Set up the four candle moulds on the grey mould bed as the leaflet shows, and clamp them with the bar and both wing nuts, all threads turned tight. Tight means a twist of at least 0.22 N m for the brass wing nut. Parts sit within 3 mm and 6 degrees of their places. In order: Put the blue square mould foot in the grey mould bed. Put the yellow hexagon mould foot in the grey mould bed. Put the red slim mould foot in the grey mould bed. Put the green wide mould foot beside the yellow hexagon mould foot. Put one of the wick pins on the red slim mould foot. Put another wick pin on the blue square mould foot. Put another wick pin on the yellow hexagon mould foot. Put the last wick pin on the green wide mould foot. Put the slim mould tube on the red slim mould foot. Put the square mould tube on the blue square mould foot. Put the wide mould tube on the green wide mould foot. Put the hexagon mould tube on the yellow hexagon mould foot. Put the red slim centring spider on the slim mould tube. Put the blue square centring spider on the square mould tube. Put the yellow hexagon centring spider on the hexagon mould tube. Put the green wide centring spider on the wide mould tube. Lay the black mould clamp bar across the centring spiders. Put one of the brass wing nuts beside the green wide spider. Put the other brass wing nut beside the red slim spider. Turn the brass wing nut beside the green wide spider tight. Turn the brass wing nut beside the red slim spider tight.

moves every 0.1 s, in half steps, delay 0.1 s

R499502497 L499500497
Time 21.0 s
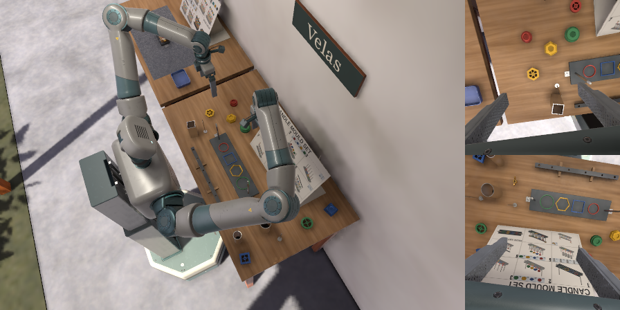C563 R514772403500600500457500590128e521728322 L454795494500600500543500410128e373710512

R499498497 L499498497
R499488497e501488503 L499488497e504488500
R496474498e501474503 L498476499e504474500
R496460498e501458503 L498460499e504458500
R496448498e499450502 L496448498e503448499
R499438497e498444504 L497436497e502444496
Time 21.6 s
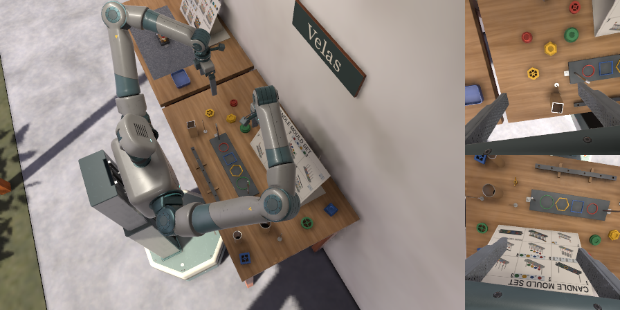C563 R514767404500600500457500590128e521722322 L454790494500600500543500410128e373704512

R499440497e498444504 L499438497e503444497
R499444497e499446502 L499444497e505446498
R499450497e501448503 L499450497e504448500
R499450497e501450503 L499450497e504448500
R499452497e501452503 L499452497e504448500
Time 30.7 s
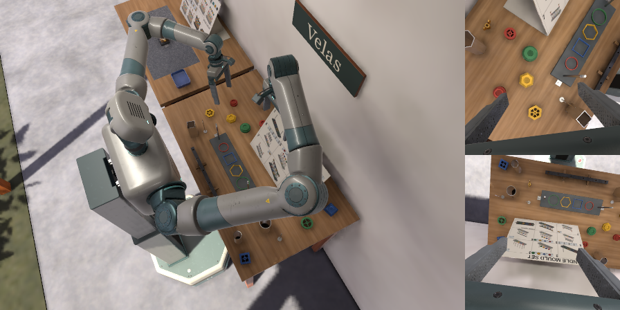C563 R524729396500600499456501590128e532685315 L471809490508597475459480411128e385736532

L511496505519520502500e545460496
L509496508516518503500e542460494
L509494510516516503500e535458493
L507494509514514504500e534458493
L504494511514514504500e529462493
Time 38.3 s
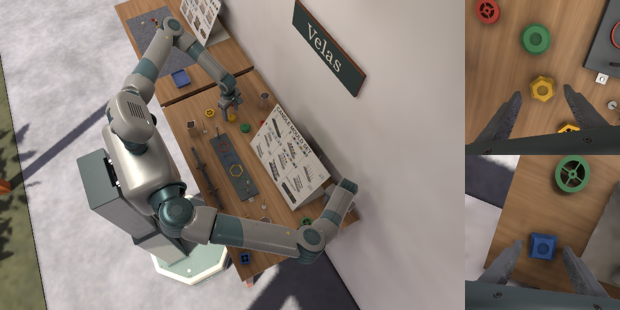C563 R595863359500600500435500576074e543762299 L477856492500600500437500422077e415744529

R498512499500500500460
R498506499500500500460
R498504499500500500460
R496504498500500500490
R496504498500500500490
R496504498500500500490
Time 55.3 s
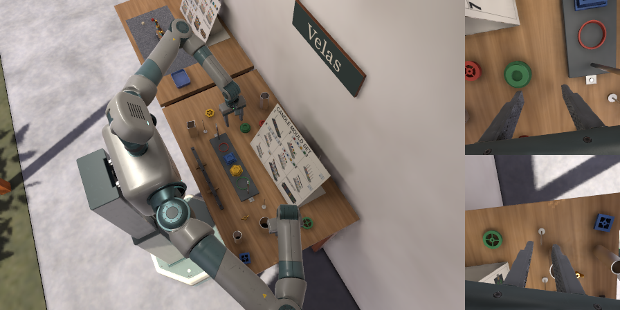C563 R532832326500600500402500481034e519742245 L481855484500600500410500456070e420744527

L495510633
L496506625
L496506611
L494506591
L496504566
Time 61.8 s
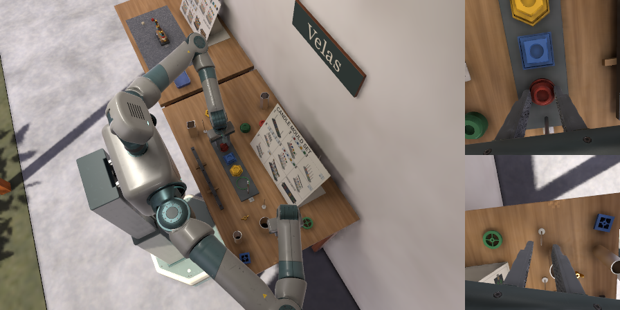C563 R532832326500600500402500481034e519742245 L466861446500600500410500456042e441756517

hold
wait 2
L497500501
L500486500
L508472501
L527458503
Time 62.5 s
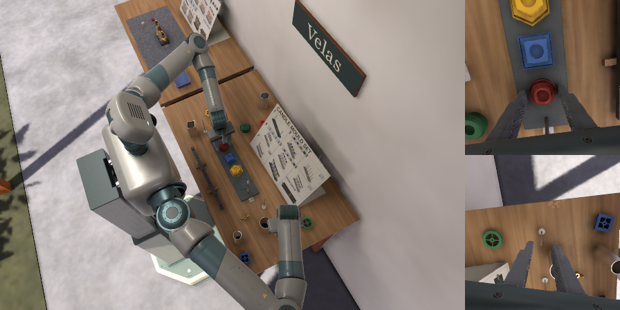C563 R532832326500600500402500481034e519742245 L467860446500600500410500456058e441754517

L549454508500500500526
L575456519
L591462531
L597472548
L590482565e505464498
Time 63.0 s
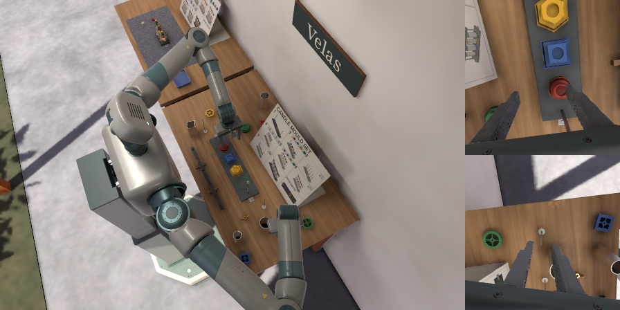C563 R532832326500600500402500481034e519742245 L478852449500600500410500456084e444747516

L573502584501500498500
L556520594
L535532596
L521534587
L509528569
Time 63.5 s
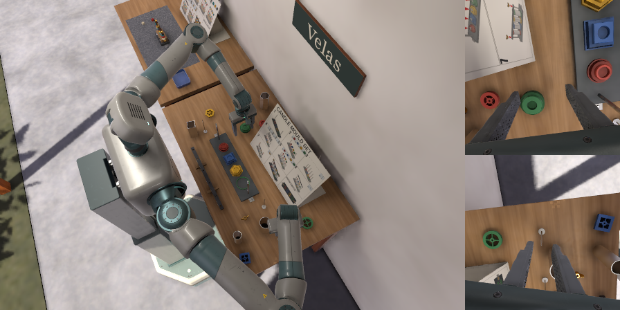C563 R532832326500600500402500481034e519742245 L494853468499600500410500456084e440744519

L504522547
L502512527
hold
hold
hold
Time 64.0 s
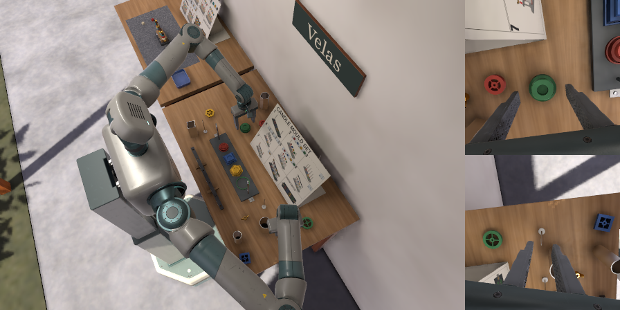C563 R532832326500600500402500481034e519742245 L496856476500600500410500456084e437746520

L496508498
L494516499
L494524499
L496528500
L498534499
L498536499e509518493
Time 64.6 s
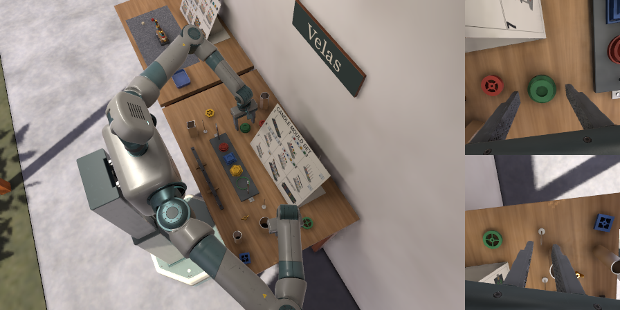C563 R532832326500600500402500481034e519742245 L495859476500600501410500456084e438748520

L498528499e506510496
Le506504496
hold
hold
L497502501498500499460
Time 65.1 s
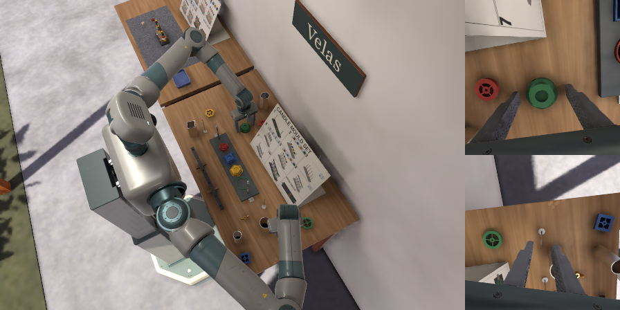C563 R532832326500600500402500481034e519742245 L495864476500600500410500456084e439750519

L498502499498500499460
L497504501500500500460
L498502499500502500460
L498502499500500500490
L498502499500500500490
L497502501500500500490
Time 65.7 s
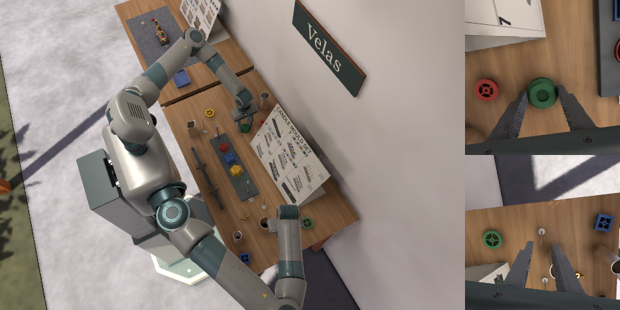C563 R532832326500600500402500481034e519742245 L495864476500600500410500456056e439750519

hold
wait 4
L499486497
L497468492
L498444475
L495428456
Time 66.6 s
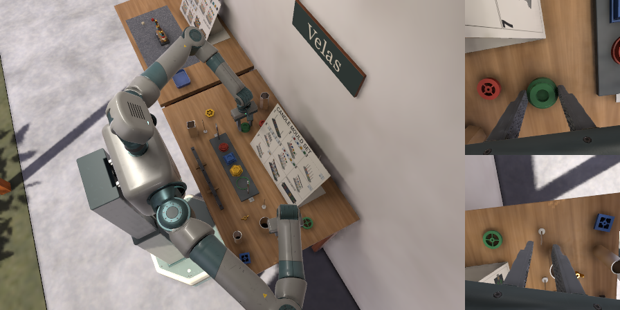C563 R532832326500600500402500481034e519742245 L495861475500600500410500456056e438749519

L496416433e524450489
L495414415e538448482
L494424397e549452471
L494436387
L493450379
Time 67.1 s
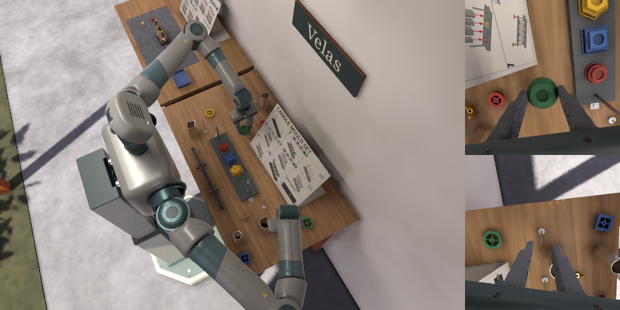C563 R532832326500600500402500481034e519742245 L495843456500600500410501456056e446738515

L492456377
L491462374
L491462374e581480428
L493462375
L493462375
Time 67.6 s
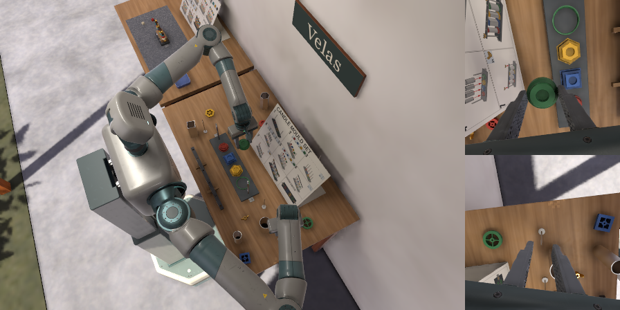C563 R532832326500600500402500481034e519742245 L494833429500600501410500456056e463734501

L493462375
L492462377
L491466383
L491472394
L492488416e543492425
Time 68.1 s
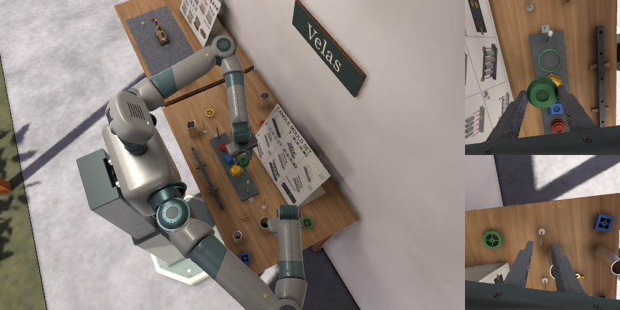C563 R532832326500600500402500481034e519742245 L493826405500600501410500456056e476732486

L494508439
L496540463
L497568481
L498598495
L498614499
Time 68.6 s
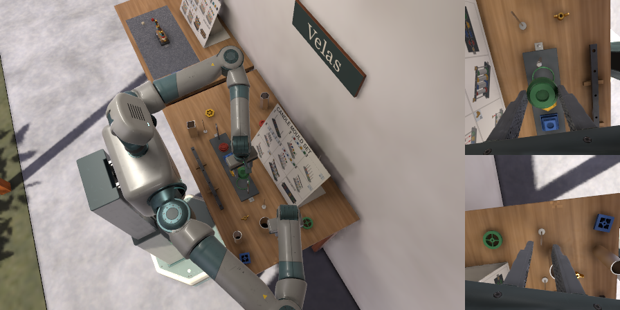C563 R532832326500600500402500481034e519743245 L492832394500600500410500456056e483735474

L497614501
L497602501e502568486
L497578501
L497556501
L496532500
